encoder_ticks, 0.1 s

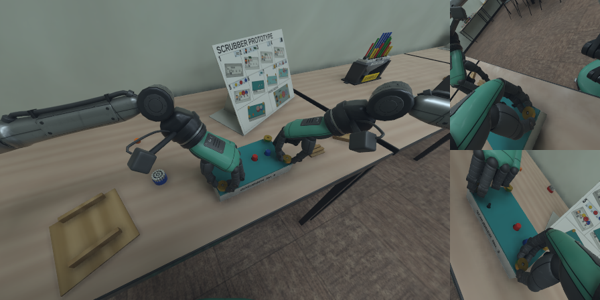R joints 119 72 -98 119 99 -52 -11, 518 -174 55, 0 0 -100, 56 83 0, 16, tips 13 30 124, 24 60 126, 6 62 125, -10 40 63, -21 40 56. L joints 106 45 -84 117 107 -62 -32, 434 7 55, 0 0 -100, 16 99 0, 16, tips 17 -32 124, 24 -64 125, 6 -62 124, -10 -40 63, -21 -39 56. Torso joints 90. Base. Head 0 26. Camera 243 0 370, 69 0 -72, 0 -100 0
3398,2863,934,3402,3172,1455,1924,16,13,30,124,24,60,126,6,62,125,-10,40,63,-21,40,56,3249,2563,1098,3378,3266,1343,1683,16,17,-32,124,24,-64,125,6,-62,124,-10,-40,63,-21,-39,56,90,0,0,2048,2048,2340

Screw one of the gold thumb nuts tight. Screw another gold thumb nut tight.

3423,2877,906,3445,3068,1468,2097,1,19,56,114,21,46,120,5,49,119,-10,40,61,-20,40,55,3234,2530,1112,3331,3320,1287,1561,1,17,-58,113,21,-50,120,6,-51,119,-10,-40,60,-21,-39,54,89,0,0,2048,2048,2340
